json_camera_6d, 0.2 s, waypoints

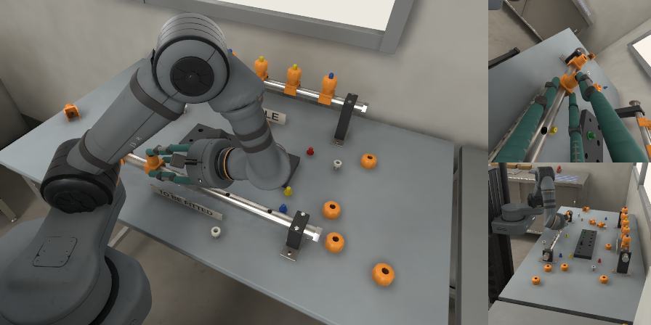R -201 -1 728, -82 -2 57, -35 -77 -53, 43. Base. Camera 600, 1 -70 -71
{"arm": {"position": [-0.201, -0.001, 0.728], "rotation": [-0.450, 0.638, -0.626, -0.352, -0.770, -0.532], "gripper": 0.043}, "base": [0.000, 0.000, 0.000]}

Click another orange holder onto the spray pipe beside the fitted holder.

{"arm": {"position": [-0.201, -0.003, 0.728], "rotation": [-0.442, 0.639, -0.630, -0.368, -0.770, -0.522], "gripper": 0.030}, "base": [0.000, 0.000, 0.000]}
